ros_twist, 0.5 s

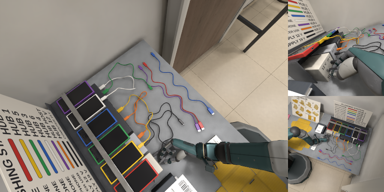R 468 497 36, 4 90 -44, 100 -6 -4, 1, tips 16 35 124, 16 57 125, 7 45 65. Base. Camera 541 501 719, 27 -16 -95, -64 -76 -5

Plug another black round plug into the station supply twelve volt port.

twist: {linear: {x: 0.000, y: 0.001, z: 0.000}, angular: {x: 0.00, y: 0.00, z: 0.00}}
gripper: {position: 0.000}
thumb: {thumb_x: 0.001, thumb_y: 0.007, thumb_z: -0.004}
index: {index_x: 0.000, index_y: -0.005, index_z: -0.002}
middle: {middle_x: 0.000, middle_y: 0.000, middle_z: -0.002}
cmd_vel: {linear: {x: 0.000, y: 0.000}, angular: {z: 0.000}}
